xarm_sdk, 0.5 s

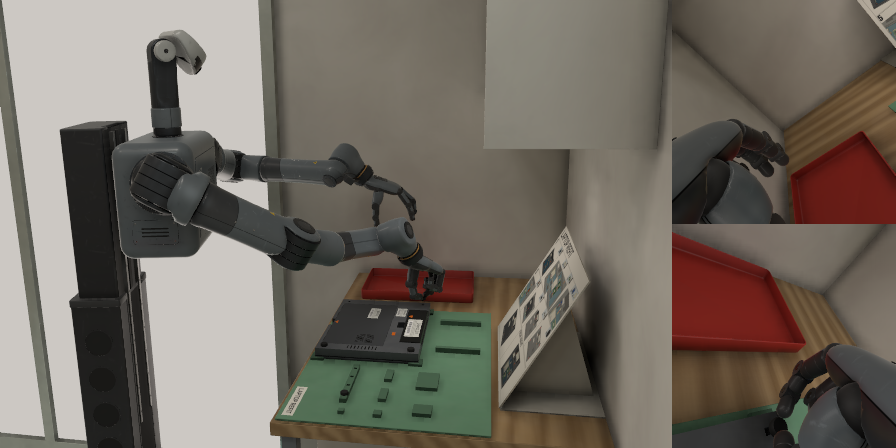R 637 183 49, 0 1 -100, 83 56 0, 4, tips 17 30 108, 25 57 109, 6 45 63, -14 42 57. L 573 400 215, 18 6 -98, -98 1 -18, 85, tips 17 4 124, 28 -97 125, 6 -98 125, -17 -97 121. Base. Camera 453 -1560 666, -2 97 -23, 100 2 -3
right.set_servo_cartesian([637.3, 183.3, 48.8, 180.0, -0.3, 123.9])
right.set_gripper_position(36)
right.move_thumb(16.7, 30.5, 107.8)
right.move_index(24.8, 56.8, 109.3)
right.move_middle(5.6, 45.3, 63.3)
right.move_ring(-13.5, 42.4, 57.0)
left.set_servo_cartesian([572.8, 399.8, 215.1, -169.4, 3.5, -89.9])
left.set_gripper_position(754)
left.move_thumb(16.8, 3.9, 123.7)
left.move_index(28.2, -97.2, 124.9)
left.move_middle(5.6, -98.2, 125.1)
left.move_ring(-17.1, -97.5, 121.0)
base.move(0.0, 0.0, 0.0)

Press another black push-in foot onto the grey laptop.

right.set_servo_cartesian([638.9, 185.6, 42.3, 180.1, -0.3, 123.9])
right.set_gripper_position(0)
right.move_thumb(18.3, 37.3, 105.0)
right.move_index(23.9, 50.5, 105.7)
right.move_middle(5.6, 45.3, 63.2)
right.move_ring(-13.3, 41.7, 57.5)
left.set_servo_cartesian([572.6, 399.9, 215.0, -169.4, 3.5, -89.9])
left.set_gripper_position(750)
left.move_thumb(17.4, 4.3, 123.9)
left.move_index(28.3, -97.7, 125.1)
left.move_middle(5.6, -98.0, 124.8)
left.move_ring(-17.6, -98.1, 121.1)
